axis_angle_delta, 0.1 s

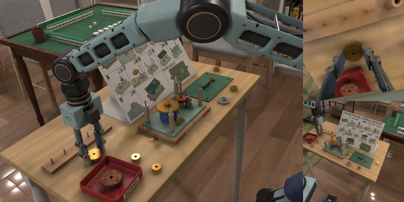R 653 147 26, 0 -1 -100, -28 -96 1, 45. Camera 189 698 611, 36 -77 -53, -92 -37 -10

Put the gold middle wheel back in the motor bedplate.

position: -0.2 -0.2 1.0; rotation: 0.00 0.00 -1.00 2.5; gripper: 3.9
